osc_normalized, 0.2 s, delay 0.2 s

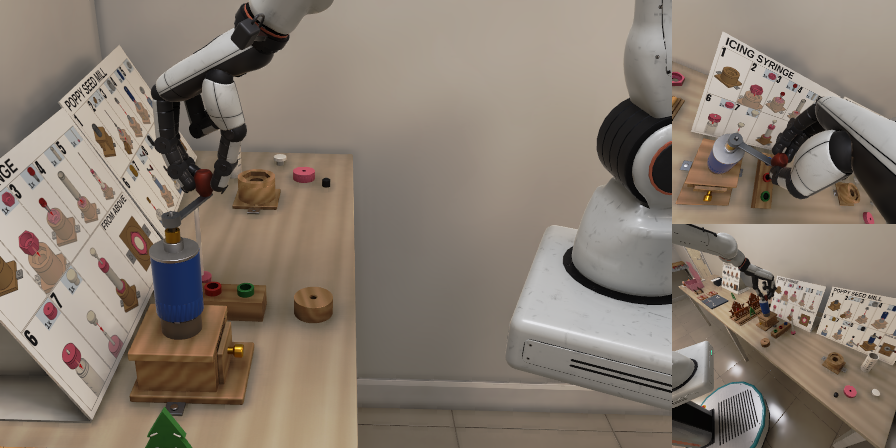R 585 228 257, -2 0 -100, 100 6 -2, 15, tips 22 46 176, 34 83 178, 9 82 178, -15 61 80, -32 60 72. Base. Camera 105 914 606, 35 -82 -45, -91 -40 2

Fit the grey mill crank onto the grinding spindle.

[0.074, 0.026, 0.000, 0.002, -0.007, 0.245, 1.00, 0.000, 0.000, 0.000, 0.000, 0.000, 0.000, 0.000, 0.000, 0.000, 0.000, 0.000, 0.000, 0.000, 0.000, 0.000, 0.000, 0.000, 0.000]
